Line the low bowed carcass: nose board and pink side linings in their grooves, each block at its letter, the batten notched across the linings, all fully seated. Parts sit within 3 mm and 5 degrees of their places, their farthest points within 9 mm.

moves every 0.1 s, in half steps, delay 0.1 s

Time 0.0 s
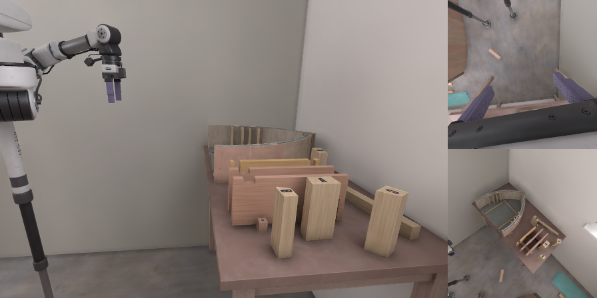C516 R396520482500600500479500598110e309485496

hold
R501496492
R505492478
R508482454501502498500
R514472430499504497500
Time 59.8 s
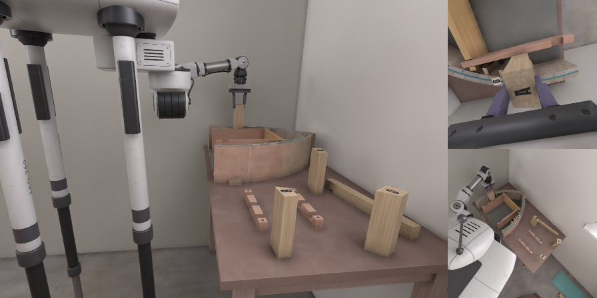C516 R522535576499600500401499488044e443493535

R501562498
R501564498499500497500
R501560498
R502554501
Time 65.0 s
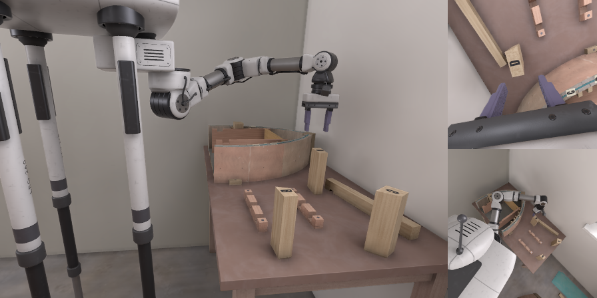C516 R586541457500600500400500499058e514487512

R506514490
hold
R500500500
hold
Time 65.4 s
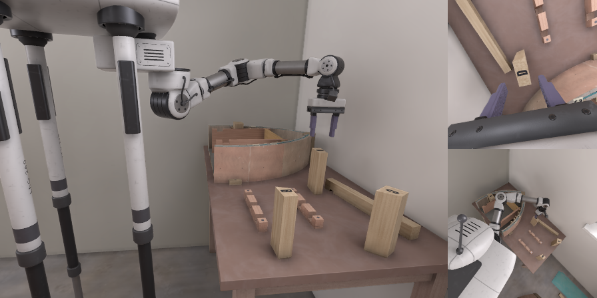C516 R589545453501600500400501499058e517488509

R500502500
R500512500
R500528500
R500554500
R500572500
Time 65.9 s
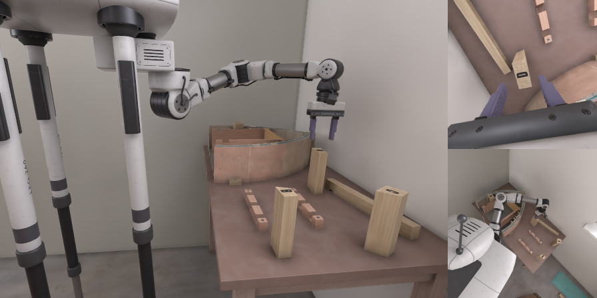C516 R589549453501600500400501499058e517490510

R500568500
R500552500
R500534500
R500520500
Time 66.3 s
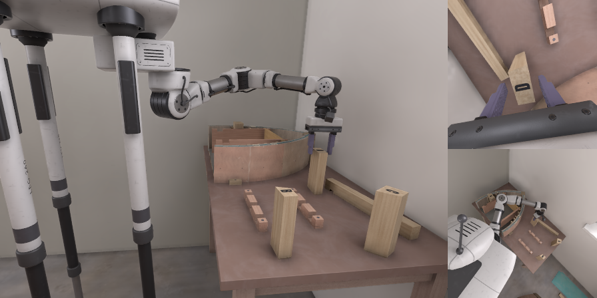C516 R589562454501600500400501499058e518496511

R500508500
hold
R500500500500500500460
R500500500500500500460
R500500500500500500460
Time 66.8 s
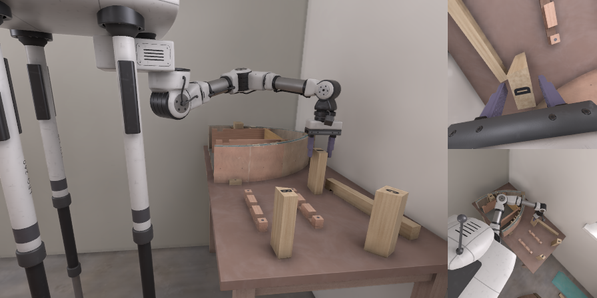C516 R589563454501600500400501499058e519497511

R500500500500500500460
R500498500500500500462
hold
hold
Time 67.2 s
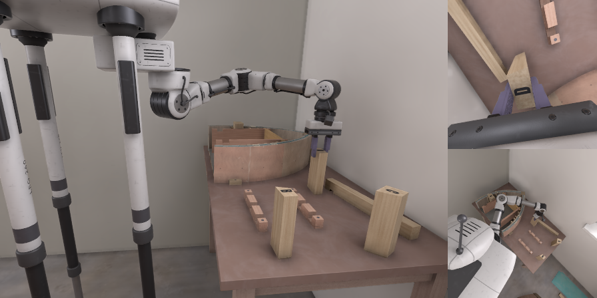C516 R589564454500600500400500499031e519497511

hold
R500488500
R500474500
R500452500
R500430500
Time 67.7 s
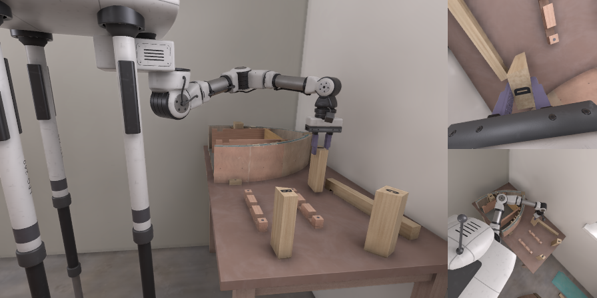C516 R589560454500600500400500499031e518496511

R500408500
R499394502
R499388502
R500388500
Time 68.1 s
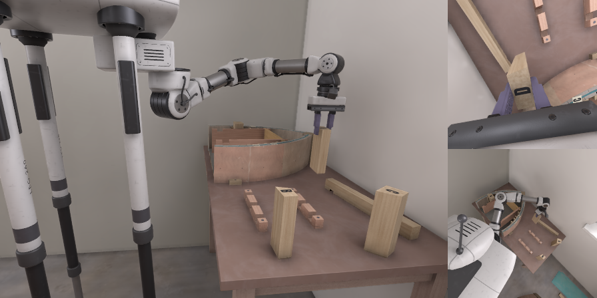C516 R589540454500600500400500499031e517488509

R500390500
R497394503
R482412512e486476498
R463434526e475492520
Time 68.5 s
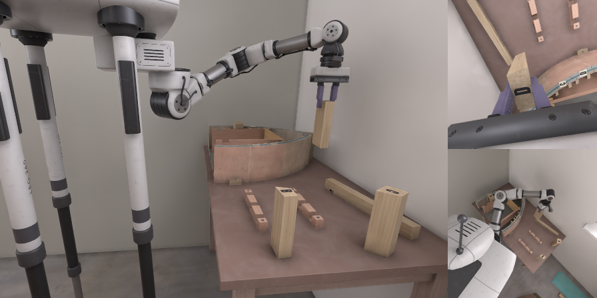C516 R588517454501600500400501499031e515478505

R436462545500496500500
R416478558500494500500
R407490563500494500500
R407498563500494500500
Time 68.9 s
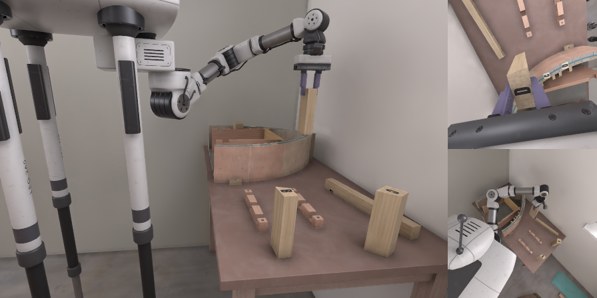C516 R573509464501600500400501496031e504476513

R406502561499494502500
R405500563499494502500
R405500563
R405504563500496500500e389506532
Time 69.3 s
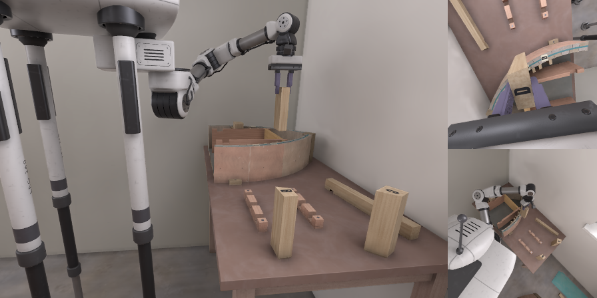C516 R554509477501600500400501492031e484478525

R408514560499494502500e388508525
R417522555499494502500e402524522
R443540539
R470554520
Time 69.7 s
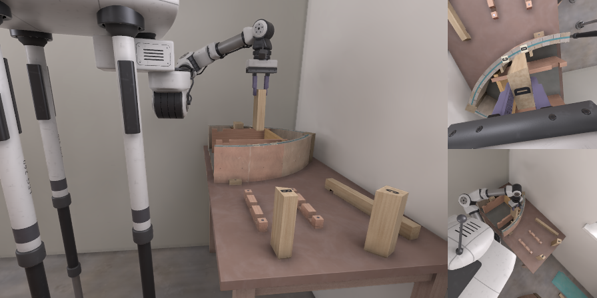C516 R535513489501600500401501489031e462481531

R489550506
R497534501
R500516500500498500500
hold
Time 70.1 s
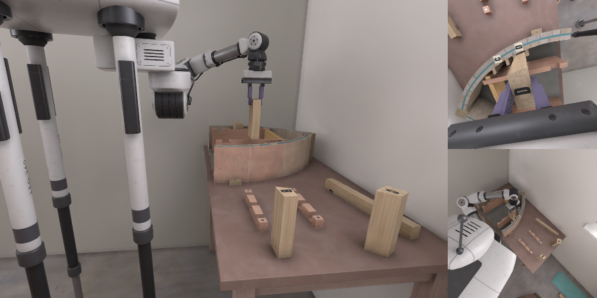C516 R533522491500600499401500488031e456488534

R500500500
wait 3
R501506498
R501512498
R501516498
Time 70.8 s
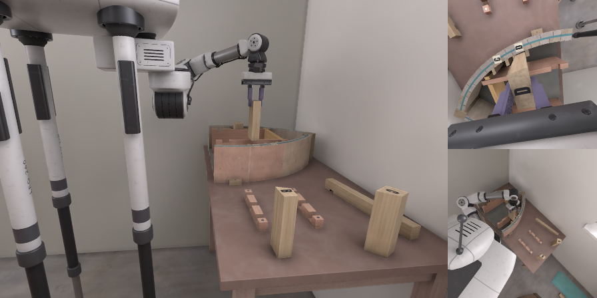C516 R533523490500600499401500488031e456488534

R500514500
R500514500
R500514500
R500512500
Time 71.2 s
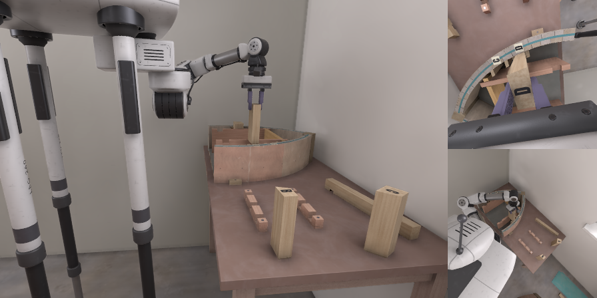C516 R533527490500600499401500488031e456490535

R500510500
R500510500
R500512500
R500512500
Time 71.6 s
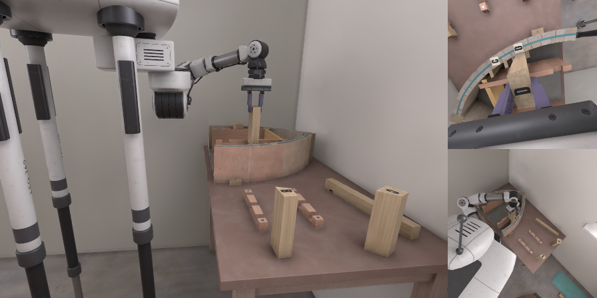C516 R533529490500600500401500488031e456491535

R500510500
hold
hold
hold
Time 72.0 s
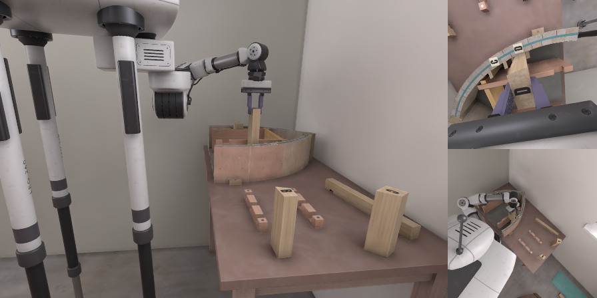C516 R533531490500600500401500488031e456492535

R501520498
R501538498
R500552500
R500558500
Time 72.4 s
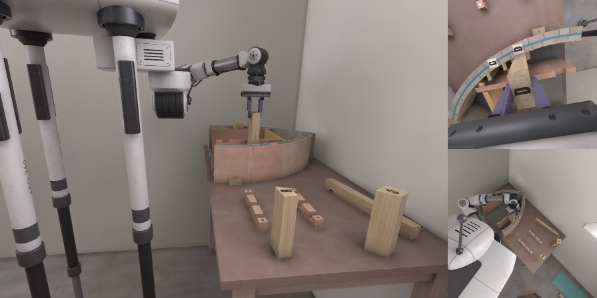C516 R533536490500600500401500488031e456494536

R501564498
R503564499
R501560498
R500554500
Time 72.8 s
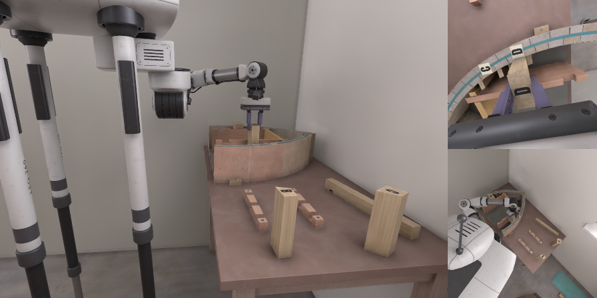C516 R533549490500600500401500488031e456500537

R500542500
R501532498
R501524498
R503518499
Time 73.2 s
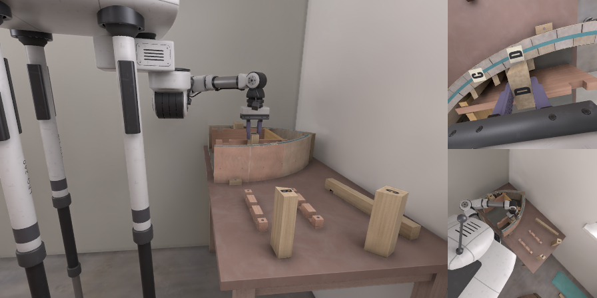C516 R533557490500600500401500488031e456504538

R502512501
R500508500
R501506498
R501508498
